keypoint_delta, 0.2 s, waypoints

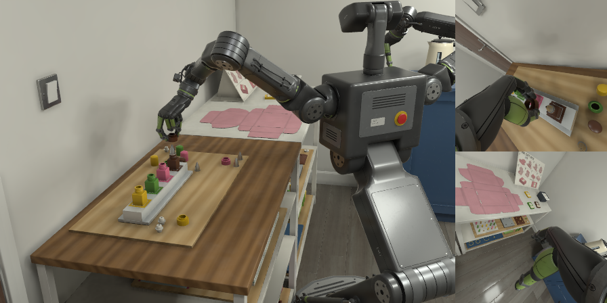R 612 395 1927, 0 100 0, -34 0 94, 96, tips 15 -12 123, 21 106 124, 4 106 125, -13 107 122, -28 104 102. L -206 529 1518, 0 100 1, 81 -1 59, 24, tips 15 -28 124, 23 -64 124, 6 -70 125, -10 -43 55, -22 -42 51. Base. Camera 707, -1 36 93, 100 3 0

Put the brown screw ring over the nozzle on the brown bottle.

R500500500501499501501499501 L499499516486500495514500507t500481494i500503499m500512496r500500500l501500501 B500500500
